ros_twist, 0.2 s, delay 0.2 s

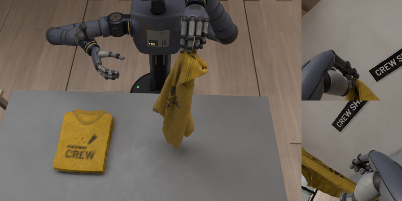R 467 -145 1328, 18 98 -8, 98 -19 -2, 59, tips 15 10 125, 21 84 125, 4 84 125, -12 85 122, -28 87 109. L 596 105 1593, 79 -8 -60, -60 7 -80, 0, tips 12 -43 123, 23 -52 126, 4 -55 124, -12 -49 122, -28 -50 109. Base. Camera 1087 54 2179, -48 -6 -88, -5 100 -4

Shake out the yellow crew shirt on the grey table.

right_twist: {linear: {x: 0.007, y: 0.039, z: -0.061}, angular: {x: -0.16, y: 0.04, z: -0.27}}
right_gripper: {position: 0.060}
right_thumb: {thumb_x: 0.000, thumb_y: 0.000, thumb_z: 0.000}
right_index: {index_x: 0.000, index_y: 0.000, index_z: 0.000}
right_middle: {middle_x: 0.000, middle_y: 0.000, middle_z: 0.000}
right_ring: {ring_x: 0.000, ring_y: 0.000, ring_z: 0.000}
right_little: {little_x: 0.000, little_y: 0.000, little_z: 0.000}
left_twist: {linear: {x: 0.028, y: -0.022, z: -0.043}, angular: {x: 0.01, y: -0.08, z: 0.35}}
left_gripper: {position: 0.000}
left_thumb: {thumb_x: 0.000, thumb_y: 0.000, thumb_z: 0.000}
left_index: {index_x: 0.000, index_y: 0.000, index_z: 0.000}
left_middle: {middle_x: 0.000, middle_y: 0.000, middle_z: 0.000}
left_ring: {ring_x: 0.000, ring_y: 0.000, ring_z: 0.000}
left_little: {little_x: 0.000, little_y: 0.000, little_z: 0.000}
cmd_vel: {linear: {x: 0.000, y: 0.000}, angular: {z: 0.00}}
